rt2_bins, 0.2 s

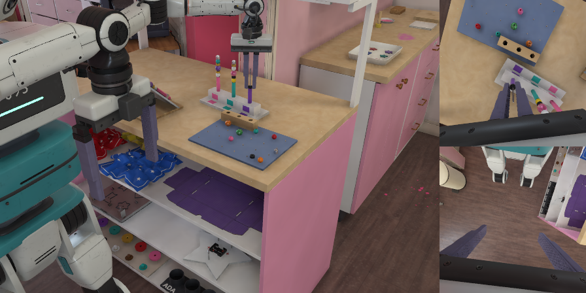R 371 36 235, 0 0 -100, 0 100 0, 128. L 224 753 114, 0 0 -100, -88 -47 0, 14. Base. Camera 853 -380 665, -47 71 -52, 84 55 -1

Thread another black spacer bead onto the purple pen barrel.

0 128 128 128 128 128 128 0 128 128 128 128 128 128 205 128 128 128
